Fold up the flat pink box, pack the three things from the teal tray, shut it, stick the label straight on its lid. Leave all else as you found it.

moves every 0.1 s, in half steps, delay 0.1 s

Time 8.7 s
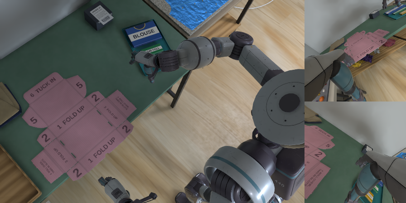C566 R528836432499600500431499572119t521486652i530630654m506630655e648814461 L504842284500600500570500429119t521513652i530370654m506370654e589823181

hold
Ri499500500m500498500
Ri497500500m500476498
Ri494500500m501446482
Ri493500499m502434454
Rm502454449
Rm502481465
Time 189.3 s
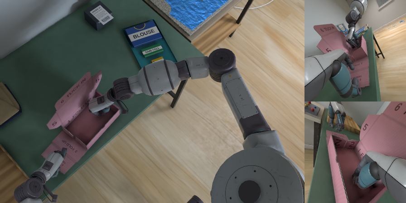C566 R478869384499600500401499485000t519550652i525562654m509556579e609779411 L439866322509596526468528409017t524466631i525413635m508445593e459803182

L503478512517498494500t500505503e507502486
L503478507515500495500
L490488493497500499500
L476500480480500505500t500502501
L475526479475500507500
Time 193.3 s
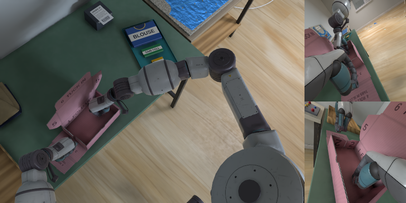C566 R478869384499600500401499485000t519550652i525562654m509556579e609779411 L447860332504600506440507420000t524452633i528435635m508445587e453800202

L500492509496500502500m500500499
L509464520490500507500
L521444536487500510500
L532448549484500509500e484468556
L538464558484500509500e487472568
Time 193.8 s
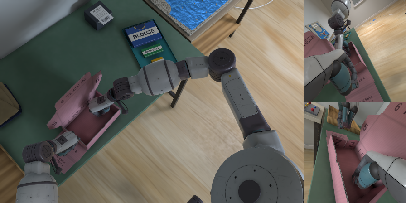C566 R478869384499600500401499485000t519550652i525562654m509556579e609779411 L451851336499600499440499420000t524452633i528435635m508445586e451797207

L540478563487500510500e491482575
L541490565486500509500e496490577
L539502561488500508500e499496575
L529504548494500505500e502496556
L514508525496500502500
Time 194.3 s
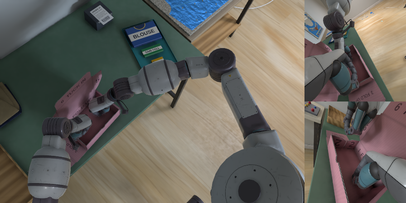C566 R478869384499600500401499485000t519550652i525562654m509556579e609779411 L462846351490599487441484421000t524452633i528435635m508445586e449792227

L492504497502500499500t500500499i500500499
L471500470506500495500t500507501i499492500m500500502
L458500451511500490500t500515501i498482500m500501505
L453506447515500489500t500517502m500500506
L457506449515498489500t500513502i498486500m500501504
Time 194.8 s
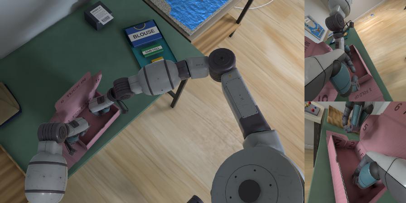C566 R478869384499600500401499485000t519550652i525562654m509556579e609779411 L458846345494600493440490420007t524462634i526423635m508446589e449793222

L463496453511490490500t500506500m500500503e504496428
L472478464507480492500t500502499e503484435
L485454476505472496500e500474447
L492440484501466497500t500500499
L496436486500462500500
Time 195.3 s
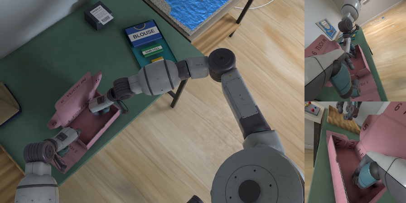C566 R478869384499600500401499485000t519550652i525562654m509556579e609779411 L451838335500600501454501411021t524471634i525413635m508446593e450791203

L497448493500470500500
L497478497499486498500
L495498503499496498500
hold
hold
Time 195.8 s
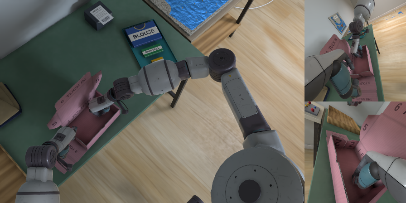C566 R478869384499600500401499485000t519550652i525562654m509556579e609779411 L451829333500600501471501404021t524471633i525413635m508446593e450786197

hold
L471530476505502497500
L445556448512504497500
L435570435514504496500e522512428
L438572443513504494500e521510440
L450580459509502496500e517518461
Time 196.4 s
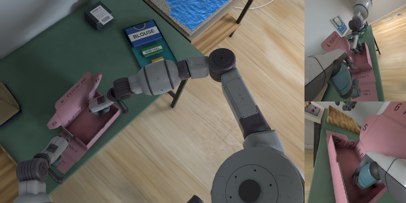C566 R478869384499600500401499485000t519550652i525562654m509556579e609779411 L443837323502600508469508405021t524471633i525413635m508446593e453788186

L464588475504502498500e513524481
L480590490e508526498
L487590500498500501500e504528509
L493588503496500502500e504530514
L494582505e503528516
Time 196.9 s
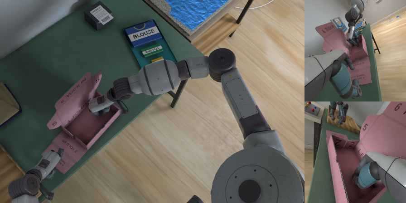C566 R478869384499600500401499485000t519550652i525562654m509556579e609779411 L435860317504599512467513406021t524471633i525413635m508446593e456794182

L496570506
L499558507
L498534505
hold
hold
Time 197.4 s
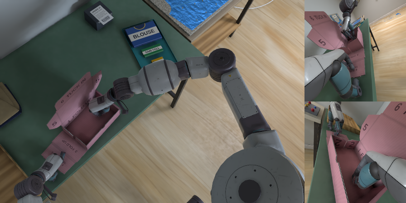C566 R478869384499600500401499485000t519550652i525562654m509556579e609779411 L435875317503599511467511406021t524470632i525413635m508446593e457800185

L511508519
L520506535t500501501
L515504528
L508506518499500498500
L507506515t501497499
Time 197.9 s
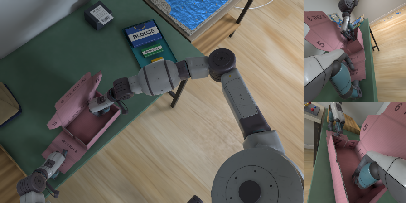C566 R478869384499600500401499485000t519550652i525562654m509556579e609779411 L437874320503599510467511406024t523474634i525413635m508446593e457801187

L506504513t502496499
L506500513505500497500t502494498
L503494512509500496500
L503488512513498494500t503492497
L505480511516498492500t503490496
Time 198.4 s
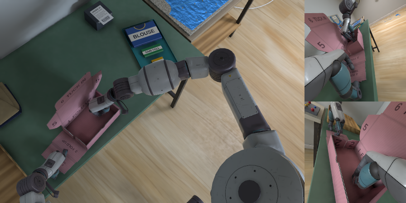C566 R478869384499600500401499485000t519550652i525562654m509556579e609779411 L437873320504599513467513407026t522476636i525413635m508446593e457801186

L508478512517498494500t503489495
L508476516517500494500t504488495
L511476519518500492500t504488495
L515476524518500492500t503488496e507506490
L516480526518498492500t503488496
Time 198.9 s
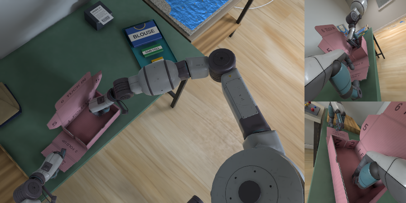C566 R478869384499600500401499485000t519550652i525562654m509556579e609779411 L438866321509596528468529410024t524474633i525413635m508446593e459802181

L517484527518498492500t503490497
L512498521t502492499
Lt501496502
Lt501500504
Lt500503505
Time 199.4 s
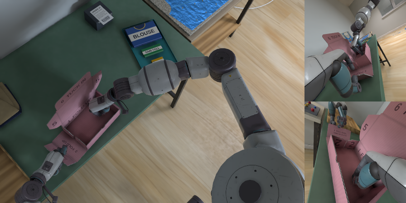C566 R478869384499600500401499485000t519550652i525562654m509556579e609779411 L441860324513592538470540413012t526462626i525413635m508446593e460804179

Lt499505506
Lt499506507
Lt499506507
Lt499508507
Lt499508507
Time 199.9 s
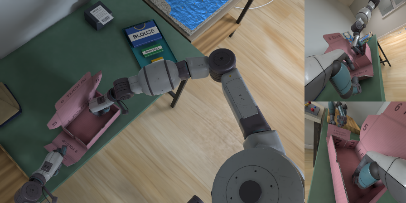C566 R478869384499600500401499485000t519550652i525562654m509556579e609779411 L440859324513592538470540413016t525465630i525413635m508446593e460803179

Lt499507506
L503520512502500499500t499506505
hold
hold
Lt501500501
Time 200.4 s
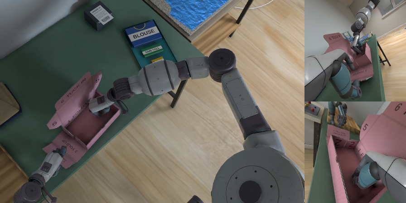C566 R478869384499600500401499485000t519550652i525562654m509556579e609779411 L440859323513592538470540413024t523474636i525413635m508446593e460803179

Lt501498500
L508516516t502496500
Lt502495500
Lt502494499
Lt502493499
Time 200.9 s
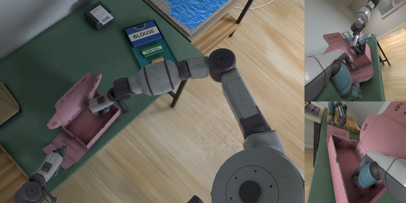C566 R478869384499600500401499485000t519550652i525562654m509556579e609779411 L440860323512592537469539413027t523476635i525413635m508446593e460803179

Lt502492499
Lt502493500
Lt502493500
Lt502494501
Lt502496502
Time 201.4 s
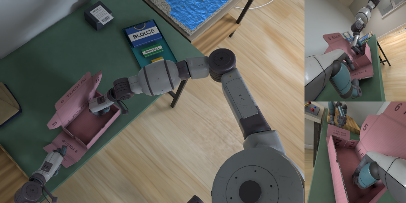C566 R478869384499600500401499485000t519550652i525562654m509556579e609779411 L440860324513592538470540413020t524470631i525413635m508446593e460803179

hold
hold
Lt501500503
L499516507497500499500t501501503
L489514494486500504500t500502504
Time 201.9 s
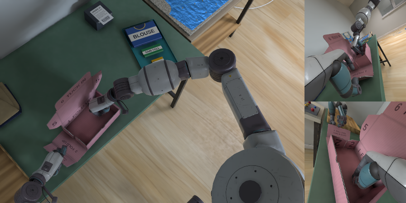C566 R478869384499600500401499485000t519550652i525562654m509556579e609779411 L440859324513592538470540414017t525467630i525413635m508446593e460803179

L481520482476500509500t500503504
L478538481476498509500
L480554485479498507500t499502500
L488564492485500505500t499501499e493504519
L495554504490500502500
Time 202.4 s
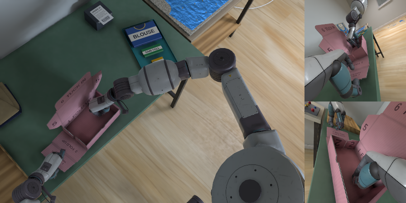C566 R478869384499600500401499485000t519550652i525562654m509556579e609779411 L436867319507597522468523408020t525470635i525413635m508446593e459801181

L509532520
L516504530498500501500
L514478526
L509460520
L512450521
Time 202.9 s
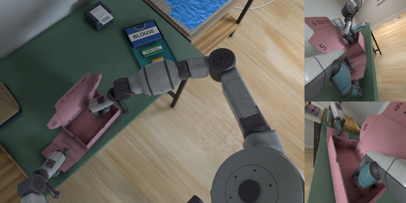C566 R478869384499600500401499485000t519550652i525562654m509556579e609779411 L439872322506598517467518407021t524471634i525413635m508446593e457802185

L518452529t500500499
L525458539e488484521
L530470546497502499500t500499500i500502500
L530488546497510499500t501500500i500505500
L527504538498518501500i501505500
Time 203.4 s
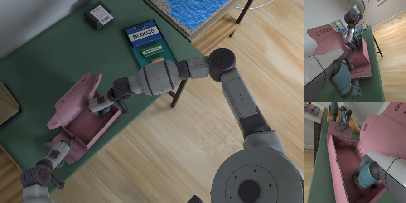C566 R478869384499600500401499485000t519550652i525562654m509556579e609779411 L445859330505598517467518407021t524471633i525413635m508446593e455798190

L511512519495526503500i501505500
L496512502491530504500i500505500
L490514492487530506500i500505500
L490512492489528505500t499500500i500505500
L491508495493516503500i500505500
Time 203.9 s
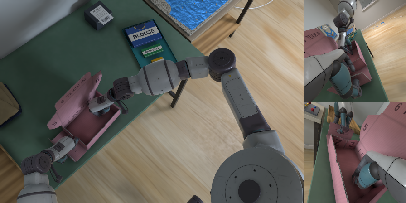C566 R478869384499600500401499485000t519550652i525562654m509556579e609779411 L448860333505599509446511417017t525471633i526421635m508446593e453800200

Li500505500
Li501505500
Lt500499500i501505500
Li501505500
L499498507497500499500i500505500
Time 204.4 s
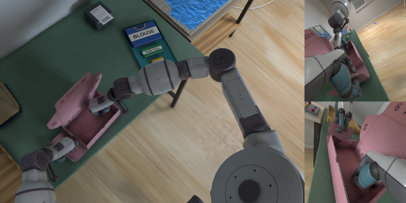C566 R478869384499600500401499485000t519550652i525562654m509556579e609779411 L448860332504600506440507420014t524472634i527429636m508446593e453800202

L508470518491500504500t500498499i500501499e490476522
L520448533485500511500t500493498i501503497m500500497e485462538
L529444548485500511500t501487496i502508494m500501496e483466554
L538460558484500509500t501483494i502513492m500501496
L541474565486500509500i502510494m500500496
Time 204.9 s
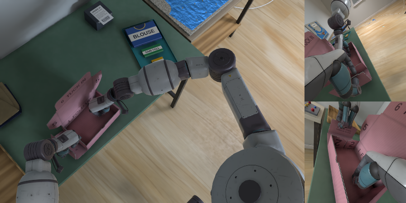C566 R478869384499600500401499485000t519550652i525562654m509556579e609779411 L452850337498600498440498420004t525465632i529436632m508446591e450794209

L541488565487500510500t501486495i501511495m500500496
L540500563489500510500t501485495i501513494m500500496
L534510555492500506500i503514492m500500496e502494565
L517512532i503515490m500500496
L495510504501502497500t501491496i502511493m500500498
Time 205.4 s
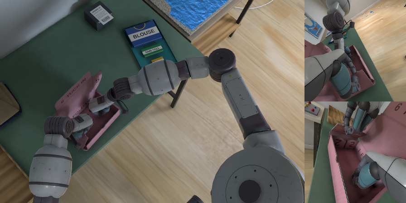C566 R478869384499600500401499485000t519550652i525562654m509556579e609779411 L463846352489599487441483421000t525461632i528437635m509446584e449791229

L473508475506502493500t500498499i501503498m500500502
L457508454510502489500t500501500i500500499
L451512446514500487500i500499500
L453512447516498486500t500502500
L458500451515492489500t500502500i500498501e504500423
